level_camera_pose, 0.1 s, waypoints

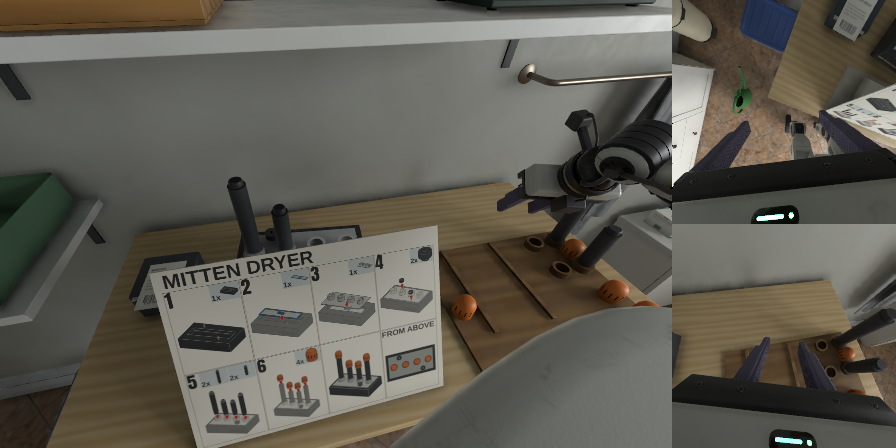R 386 378 476, 6 80 60, 99 0 -11, 53. L -385 294 42, 0 100 0, 73 0 69, 128. Base. Head -32 42. Camera 569, 0 67 74, 100 0 0
R597594369506580560599500489053 L404574261500600500573500569128 B500500500 E500500

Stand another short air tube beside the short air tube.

R604595368506580560600500490053 L404573261500600500574500568128
